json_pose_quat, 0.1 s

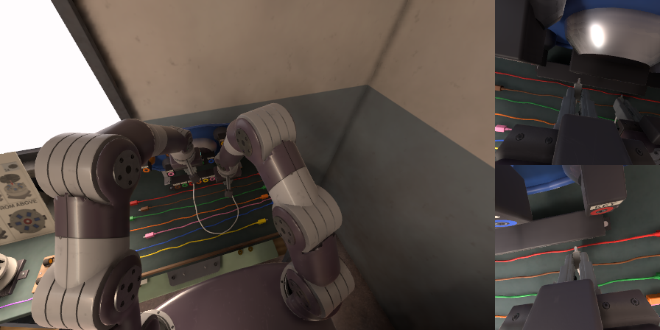R 506 -84 40, 34 0 -94, 0 -100 0, 12. L 528 43 129, 34 0 -94, 1 -100 0, 12. Base. Camera 18 -23 684, 64 -19 -75, -29 -96 0
{"right": {"position": [0.506, -0.084, 0.040], "rotation": [0.000, 0.985, -0.002, 0.174], "gripper": 0.012}, "left": {"position": [0.528, 0.043, 0.129], "rotation": [0.001, -0.985, -0.005, -0.171], "gripper": 0.012}, "base": [0.000, 0.000, 0.000]}

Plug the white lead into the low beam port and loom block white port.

{"right": {"position": [0.518, -0.083, 0.042], "rotation": [0.000, 0.984, -0.002, 0.176], "gripper": 0.000}, "left": {"position": [0.540, 0.044, 0.129], "rotation": [0.001, -0.985, -0.004, -0.172], "gripper": 0.000}}
